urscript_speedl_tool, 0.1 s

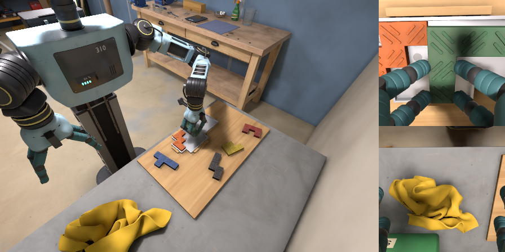R -293 387 247, 0 100 0, 68 0 73, 112, tips 19 -66 131, 19 66 131, -19 66 131, -19 -66 131. L 37 569 514, 1 100 1, 70 -1 71, 22, tips 19 19 130, 19 -19 130, -19 -19 131, -19 19 130. Base. Camera 634, 2 73 68, 100 -3 0

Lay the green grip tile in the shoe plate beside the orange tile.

speedl(in_tool([0.000, 0.000, 0.000, 0.00, 0.00, 0.00]), a=5) # right
rq_move(0) # right
set_thumb([0.000, 0.000, 0.000]) # right
set_index([0.000, 0.000, 0.000]) # right
set_middle([0.000, 0.000, 0.000]) # right
set_ring([0.000, 0.000, 0.000]) # right
speedl(in_tool([0.009, 0.000, 0.012, 0.00, 0.00, 0.00]), a=5) # left
rq_move(239) # left
set_thumb([0.000, 0.000, 0.000]) # left
set_index([0.000, 0.000, 0.000]) # left
set_middle([0.000, 0.000, 0.000]) # left
set_ring([0.000, 0.000, 0.000]) # left
set_base([0.000, 0.000, 0.00])
